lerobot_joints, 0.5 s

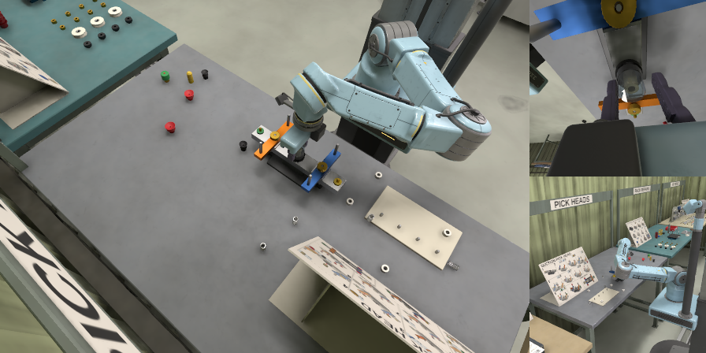R joints -49 80 -107 113 30 125 158, 503 -4 97, 0 -1 -100, 100 1 0, 43. Torso joints 481. Base. Camera 951 228 775, -40 -31 -86, -63 78 1
{"j1.pos": -49.0, "j2.pos": 79.8, "j3.pos": -107.0, "j4.pos": 113.3, "j5.pos": 29.5, "j6.pos": 125.1, "j7.pos": 158.2, "grip.pos": 60, "t1.pos": 481.5, "forward.pos": 0.0, "left.pos": 0.0, "turn_left.pos": 0.0}

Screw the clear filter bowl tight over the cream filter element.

{"j1.pos": -49.3, "j2.pos": 72.5, "j3.pos": -100.7, "j4.pos": 113.5, "j5.pos": 32.7, "j6.pos": 112.3, "j7.pos": 132.5, "grip.pos": 60, "t1.pos": 481.5, "forward.pos": 0.0, "left.pos": 0.1, "turn_left.pos": 0.0}
